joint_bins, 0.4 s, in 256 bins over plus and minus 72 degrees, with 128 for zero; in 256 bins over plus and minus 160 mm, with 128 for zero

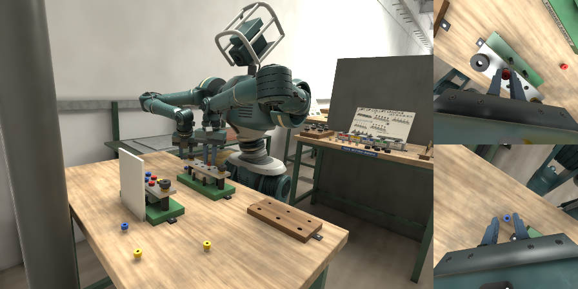R joints 79 46 -98 138 -92 98 49, 227 -186 72, -24 -23 -94, -71 71 1, 31. L joints 102 20 -105 128 -87 75 -44, 283 34 120, 0 0 -100, 50 -87 0, 18. Torso joints 433. Base. Camera 854 651 402, -68 -69 -25, -72 69 5

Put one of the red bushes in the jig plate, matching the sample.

128 128 128 128 128 128 128 71 126 128 126 128 125 127 129 0 128 128 128 128
